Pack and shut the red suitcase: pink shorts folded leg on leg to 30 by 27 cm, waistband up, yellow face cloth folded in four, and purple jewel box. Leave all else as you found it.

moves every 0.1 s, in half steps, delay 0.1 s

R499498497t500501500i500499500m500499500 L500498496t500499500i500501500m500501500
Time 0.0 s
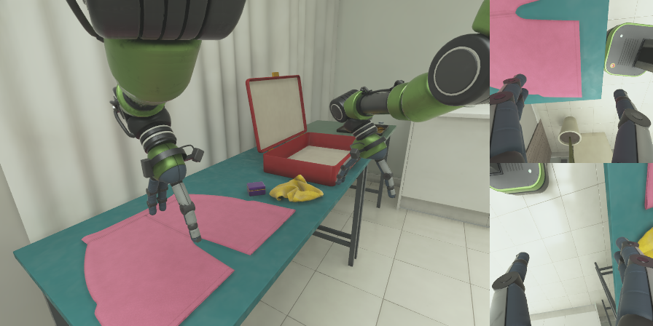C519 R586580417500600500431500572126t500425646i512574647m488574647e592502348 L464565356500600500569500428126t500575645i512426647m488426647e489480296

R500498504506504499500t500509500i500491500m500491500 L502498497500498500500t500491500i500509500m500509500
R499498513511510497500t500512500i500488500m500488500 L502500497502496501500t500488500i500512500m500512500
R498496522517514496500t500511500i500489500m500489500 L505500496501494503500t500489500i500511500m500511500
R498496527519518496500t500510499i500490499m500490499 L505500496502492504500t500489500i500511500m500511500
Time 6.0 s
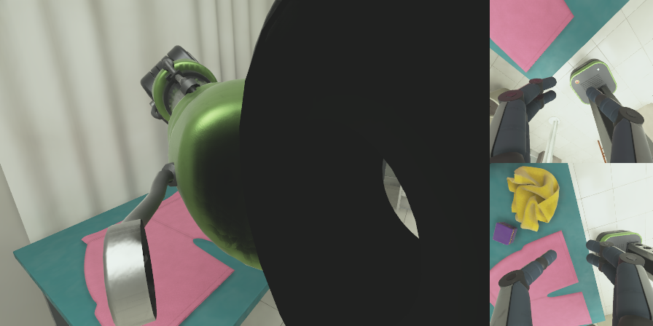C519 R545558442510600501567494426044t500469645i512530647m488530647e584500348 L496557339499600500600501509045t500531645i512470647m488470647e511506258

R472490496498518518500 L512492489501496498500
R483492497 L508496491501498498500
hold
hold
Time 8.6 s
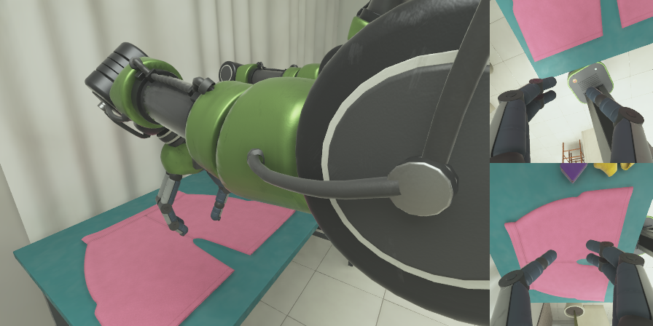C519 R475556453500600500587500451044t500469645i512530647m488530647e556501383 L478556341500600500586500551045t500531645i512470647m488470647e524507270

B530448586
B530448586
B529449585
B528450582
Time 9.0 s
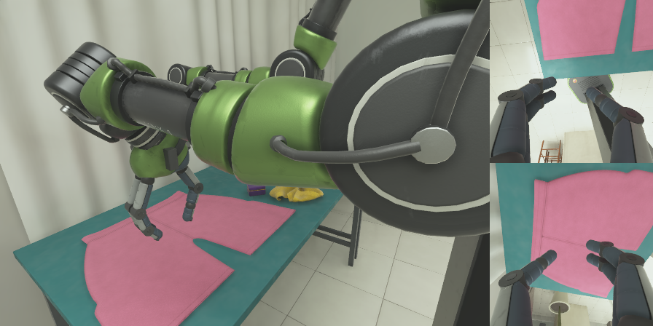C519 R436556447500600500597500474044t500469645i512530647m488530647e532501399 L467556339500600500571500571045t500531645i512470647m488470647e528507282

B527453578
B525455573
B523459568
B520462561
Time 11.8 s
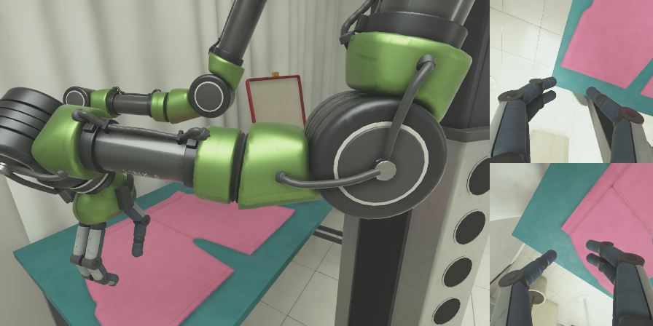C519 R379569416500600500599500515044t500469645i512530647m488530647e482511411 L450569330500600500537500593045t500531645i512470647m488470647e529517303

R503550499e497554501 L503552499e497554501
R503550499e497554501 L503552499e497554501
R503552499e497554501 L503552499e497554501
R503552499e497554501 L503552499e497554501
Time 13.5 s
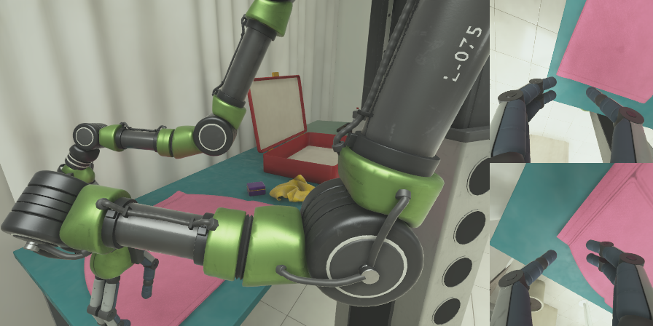C519 R379592416500600500599500516044t500469645i512530647m488530647e482535411 L450592330500600500537500593045t500531645i512470647m488470647e529541303

R506544499500492500500 L502546504
R504548500502490501500 L502550504
R506552501501490503500 L502554504
R506552501501490503500 L502554504502502501500
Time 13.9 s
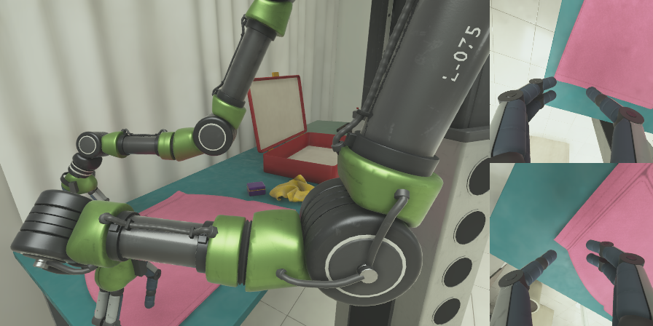C519 R379598416501600500598499520044t500469645i512530647m488530647e482535411 L450598330500600500538500593045t500531645i512470647m488470647e529541303

R507550500499490502500 L502552504
R506546499500492500500 L502548504
R506538499500492500500 L502540504499502502500
R503530499 L503532502
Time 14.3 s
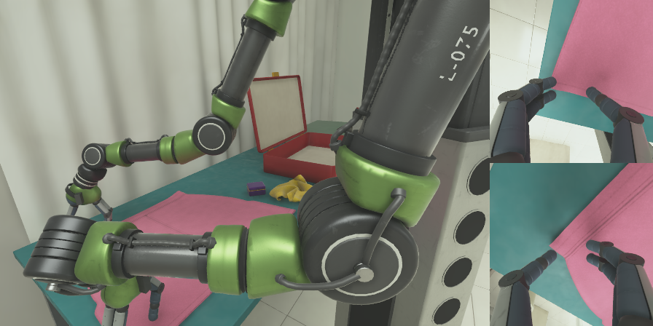C519 R380608416500600500597500525044t500469645i512530647m488530647e481534412 L450608331500600500538500592045t500531645i512470647m488470647e528541304

R503518499
L503508499
hold
L503500499
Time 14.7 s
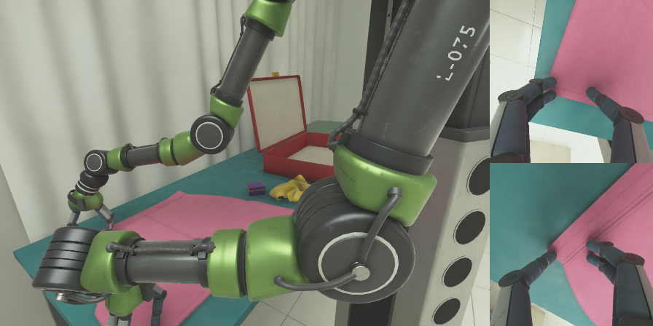C519 R380611416500600500596500527044t500469645i512530647m488530647e480534412 L450611331500600500539500592045t500531645i512470647m488470647e528541304

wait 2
R503498499 L503500499
R503500499 L503502499
R503502499 L503504499
R503504499 L503506499
R503504499 L501506498
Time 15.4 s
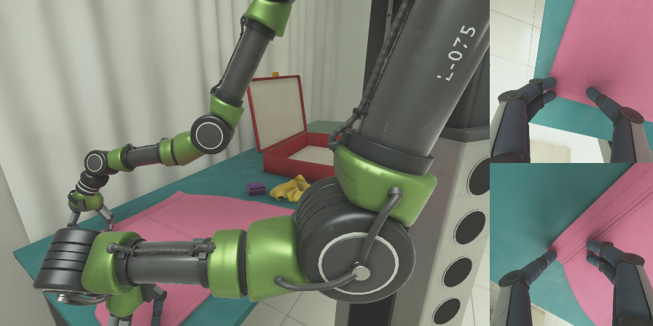C519 R380612416500600500596500527044t500469645i512530647m488530647e480534412 L450612332500600500539500592045t500531645i512470647m488470647e528541304

L501506498
R503502499 L501506498
R501502498 L503506499
R501504498
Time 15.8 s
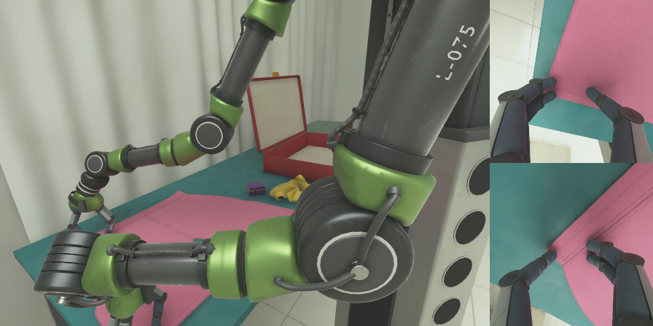C519 R380612416500600500596500527044t500469645i512530646m488530647e480534412 L450613331500600500539500592045t500531645i512470646m488470646e527540304

L503504499
hold
R503504499 Lm500500501
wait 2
Rt500503500i500497500m500496500 Lt500496500i500504500m500504500
Rt500504500i500496500m500495500 Li500505500m500505500
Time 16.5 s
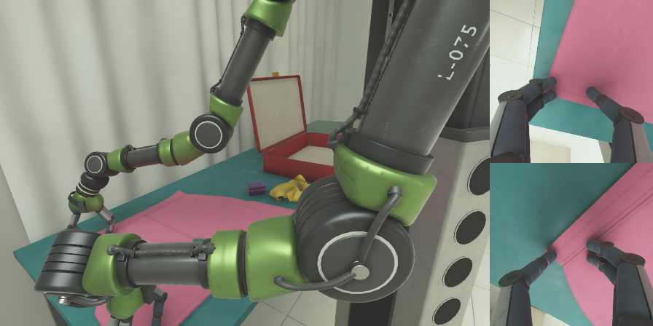C519 R380613416500600500596500527044t500469645i512530646m488530646e480533412 L450613331499600500539501592045t500531645i512470646m488470646e527540304

Rt500504500 Lt500495500
Rt500504500i500496500m500495500 Lt500495500i500505500m500504500
Rt500504500i500496500m500495500 Li500505500m500504500
Rt500504500m500495500 Lt500495500m500504500
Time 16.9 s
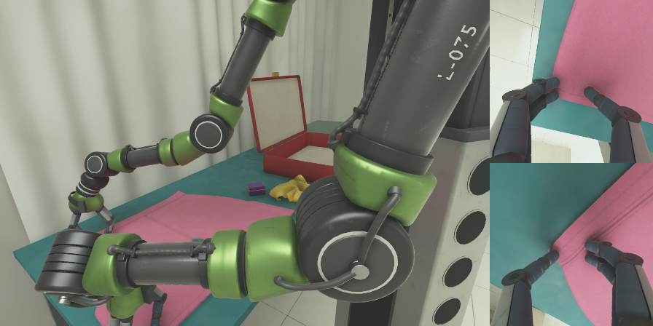C519 R380613417500600500596500527037t500473645i512528646m488528647e480533412 L450613332499600500539500592036t500527645i512475646m488474646e527540304

Rt500504500i500496500m500495500 Lt500495500i500505500m500504500
Rt500504501m500495500 Lt500495500i500505500m500504500
Rt500504501i500496501m500495500 Lt500495500i500505500m500504500
Rt500505500m500494500 Lt500495500i500505500m500504501
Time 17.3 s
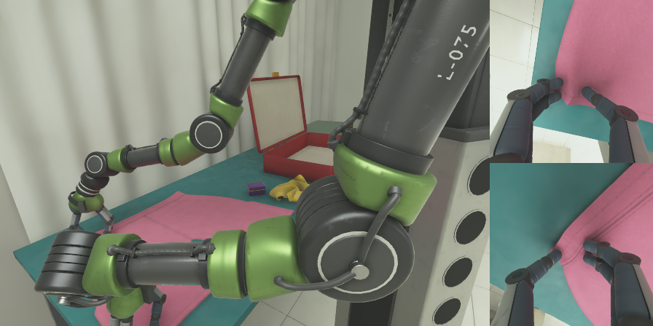C519 R380613416500600500596500527030t500477646i512525646m488525647e480533412 L450613332500600500539500592028t500524646i512480647m488479646e527540304

Rt500506500i500501501m500494500 Lt500495500i500505500m500504501
R503504499t500506500i500501500m500494500 Lt500495500i500505500m500504501
Rt500506500m500494500 Lt500494500i500505500m500505500
Rt500506500m500493499 Lt500494500i500505500m500505500
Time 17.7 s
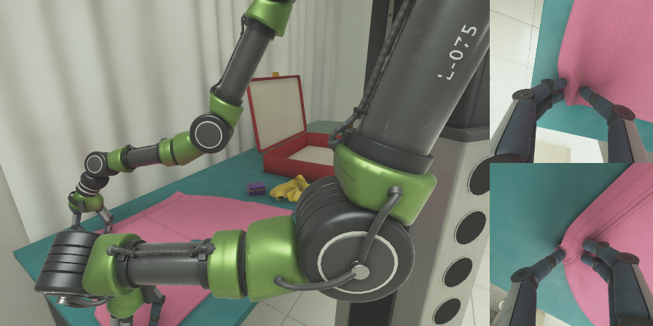C519 R380612416500600500596500527022t500483646i512525647m488521647e480533412 L450613332499600500539500592019t500521646i512485647m488483647e527540304

Rt500506500m500497499 L502504497t500499500i500505500m500505500
R503502499t500506500m500498499 Li500505500m500505500
Rt500506499 L502504497i500506500m500505500
R503504499t500506499 Li500506499m500505500
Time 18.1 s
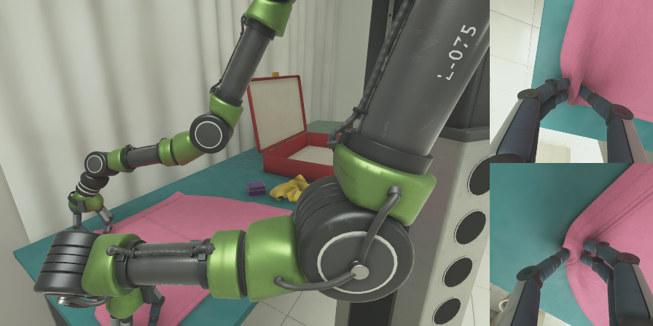C519 R380612416500600500596500527015t500490646i512525647m488520647e480533412 L450613332500600500539500592013t500519646i512490647m488489646e527540304

Rt500506500 Li500506499m500505500
Rt500505500 Li500506499m500505500
Rt500505500 Li500505500m500505500
Rt500511494i500490498m500489497 Li500505500m500505500
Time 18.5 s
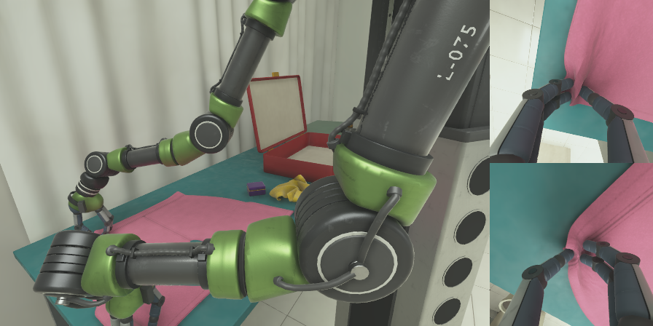C519 R380612416500600500596500527010t500496646i512525647m488520647e480533412 L450613332500600500539500592008t500520646i512495647m488494647e527540304

Rt500522486i500479494m500479492 L503506499m500505500
Rt500528478i500472489m500471487 Lt500485495i500511495m500509496
Rt500524481 L503504499t500473487i500519489m500517490
R502504501t500523483 Lt500465479i500526483m500523484
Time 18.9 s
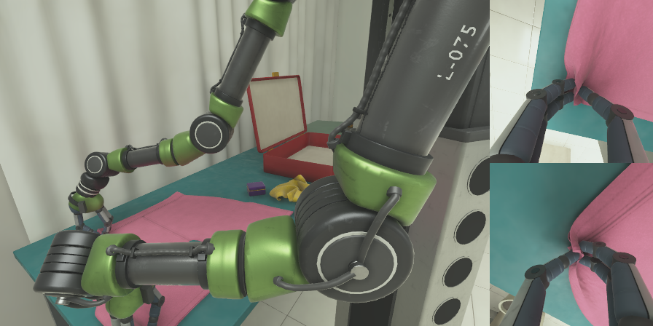C519 R380613416500600500596500527000t500504641i512519646m488517646e480534412 L450613332499600500539500592002t500518645i512499647m488499646e527540304

Rt500521485 L504504498t500467481m500522486
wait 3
L503504499
hold
L503506499
hold
L504504498
hold
hold
R503506499
hold
R503504499
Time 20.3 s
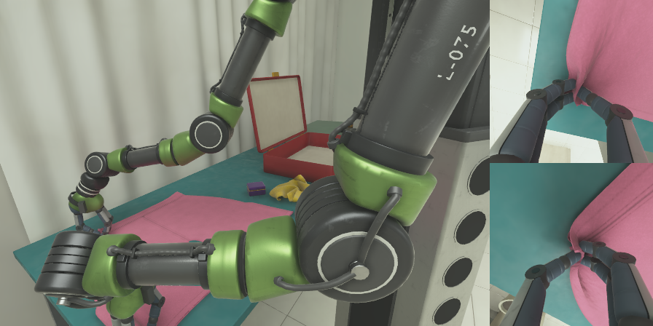C519 R380613416500600500596500527000t500505640i512519645m488517646e480533412 L450613332499600500539500592000t500516644i512499646m488500645e527540304

L501506498
hold
hold
Rt500520485 Li500524485
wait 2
R502500501 L504496500
R502496501499498502500 L506488501
